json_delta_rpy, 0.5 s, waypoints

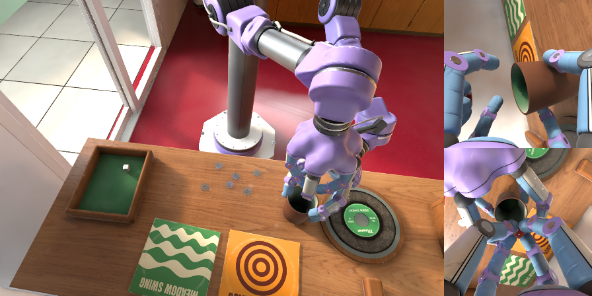R 800 -126 177, 17 3 -99, 70 -71 10, 12, tips 0 -13 180, 16 0 179, 0 19 180, -16 0 180. L 805 -131 90, 41 -85 -34, -75 -10 -65, 96, tips 0 64 179, 52 0 178, 0 -52 178, -56 -3 179. Camera 995 -389 711, -54 15 -83, 27 96 0

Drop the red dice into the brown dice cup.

{"right": {"position": {"x": 0.0, "y": -0.1, "z": 0.0}, "grip": 0.16, "thumb": {"thumb_x": 0.0, "thumb_y": -12.6, "thumb_z": -1.1}, "index": {"index_x": 8.3, "index_y": 0.0, "index_z": -0.2}, "middle": {"middle_x": 0.0, "middle_y": 6.7, "middle_z": -0.8}, "ring": {"ring_x": -8.3, "ring_y": 0.0, "ring_z": -0.8}}, "left": {"position": {"x": 0.2, "y": 0.0, "z": -0.1}, "rotation": {"roll": 0.0, "pitch": -0.1, "yaw": 0.0}, "grip": 0.43, "thumb": {"thumb_x": 0.0, "thumb_y": -5.7, "thumb_z": -0.1}, "index": {"index_x": -4.7, "index_y": 0.0, "index_z": -0.8}, "middle": {"middle_x": 0.0, "middle_y": 4.7, "middle_z": -0.8}, "ring": {"ring_x": 7.7, "ring_y": 6.5, "ring_z": -1.0}}}
